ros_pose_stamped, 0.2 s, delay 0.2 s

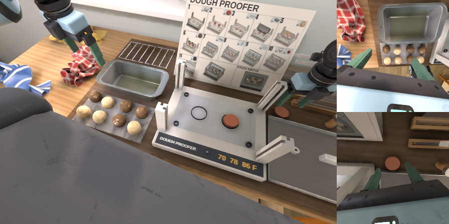R 634 -235 71, 2 0 -100, 35 -94 0, 66. L 433 414 214, 8 -2 -100, -17 -99 0, 110. Base. Head 24 57. Camera 167 28 503, 50 22 -84, 40 -91 0
right_pose: {position: {x: 0.6338, y: -0.2355, z: 0.0709}, orientation: {x: -0.984, y: -0.176, z: -0.008, w: 0.001}}
right_gripper: {position: 0.0664}
left_pose: {position: {x: 0.4328, y: 0.4139, z: 0.2135}, orientation: {x: 0.995, y: -0.086, z: 0.042, w: 0.006}}
left_gripper: {position: 0.1100}
base: {forward: 0.0000, left: 0.0000, turn_left: 0.000}
head: {pan: 0.416, tilt: 0.990}

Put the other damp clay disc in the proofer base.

right_pose: {position: {x: 0.6331, y: -0.2356, z: 0.0631}, orientation: {x: -0.984, y: -0.176, z: -0.009, w: 0.001}}
left_pose: {position: {x: 0.4327, y: 0.4138, z: 0.2135}, orientation: {x: 0.995, y: -0.086, z: 0.041, w: 0.006}}
head: {pan: 0.415, tilt: 0.990}
